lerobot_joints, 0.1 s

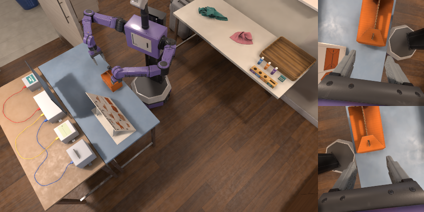R joints 124 79 69 124 84 92 -52, 429 -245 196, 14 34 -93, 93 -37 0, 70. L joints 103 22 86 78 90 97 -86, 523 -9 196, -14 -34 -93, -93 37 0, 70. Torso joints 691. Base. Camera 1169 717 1574, -39 -20 -90, -48 88 1
{"right_j1.pos": 124.3, "right_j2.pos": 79.4, "right_j3.pos": 68.8, "right_j4.pos": 123.9, "right_j5.pos": 83.6, "right_j6.pos": 92.2, "right_j7.pos": -52.0, "right_grip.pos": 75, "left_j1.pos": 102.6, "left_j2.pos": 21.6, "left_j3.pos": 86.1, "left_j4.pos": 78.3, "left_j5.pos": 89.7, "left_j6.pos": 97.1, "left_j7.pos": -85.5, "left_grip.pos": 75, "t1.pos": 690.8, "forward.pos": 0.0, "left.pos": 0.0, "turn_left.pos": 0.0}

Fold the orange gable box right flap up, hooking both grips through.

{"done": true}
